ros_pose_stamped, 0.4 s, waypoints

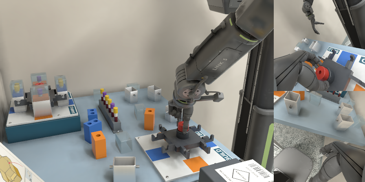R 118 -128 838, -39 22 -90, 92 1 -39, 81, tips 13 -10 103, 18 89 104, 3 90 105, -11 90 102, -24 88 86. L 248 271 910, 1 0 -100, 0 100 0, 40, tips 13 -13 104, 20 -66 105, 6 -66 105, -8 -34 55, -18 -33 49. Base. Camera 383 956 1287, 1 -93 -36, -100 -1 0
right_pose: {position: {x: 0.1181, y: -0.1278, z: 0.8379}, orientation: {x: -0.701, y: -0.676, z: 0.064, w: 0.218}}
right_gripper: {position: 0.0806}
right_thumb: {thumb_x: 0.0126, thumb_y: -0.0104, thumb_z: 0.1033}
right_index: {index_x: 0.0177, index_y: 0.0890, index_z: 0.1043}
right_middle: {middle_x: 0.0033, middle_y: 0.0896, middle_z: 0.1053}
right_ring: {ring_x: -0.0105, ring_y: 0.0899, ring_z: 0.1022}
right_little: {little_x: -0.0236, little_y: 0.0879, little_z: 0.0857}
left_pose: {position: {x: 0.2481, y: 0.2714, z: 0.9103}, orientation: {x: -0.001, y: 1.000, z: 0.000, w: 0.005}}
left_gripper: {position: 0.0404}
left_thumb: {thumb_x: 0.0126, thumb_y: -0.0130, thumb_z: 0.1041}
left_index: {index_x: 0.0200, index_y: -0.0661, index_z: 0.1054}
left_middle: {middle_x: 0.0056, middle_y: -0.0659, middle_z: 0.1054}
left_ring: {ring_x: -0.0081, ring_y: -0.0342, ring_z: 0.0552}
left_little: {little_x: -0.0181, little_y: -0.0326, little_z: 0.0493}
base: {forward: 0.0000, left: 0.0000, turn_left: 0.000}

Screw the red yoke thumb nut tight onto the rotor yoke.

right_pose: {position: {x: 0.1187, y: -0.1279, z: 0.8378}, orientation: {x: -0.701, y: -0.676, z: 0.064, w: 0.218}}
right_thumb: {thumb_x: 0.0125, thumb_y: -0.0103, thumb_z: 0.1033}
left_pose: {position: {x: 0.2484, y: 0.2706, z: 0.9108}, orientation: {x: -0.013, y: 1.000, z: -0.001, w: 0.009}}
left_gripper: {position: 0.0368}
left_thumb: {thumb_x: 0.0126, thumb_y: -0.0160, thumb_z: 0.1051}
left_index: {index_x: 0.0200, index_y: -0.0631, index_z: 0.1054}
left_middle: {middle_x: 0.0056, middle_y: -0.0629, middle_z: 0.1054}
left_ring: {ring_x: -0.0081, ring_y: -0.0342, ring_z: 0.0554}
left_little: {little_x: -0.0180, little_y: -0.0329, little_z: 0.0496}
base: {forward: 0.0001, left: -0.0001, turn_left: 0.000}
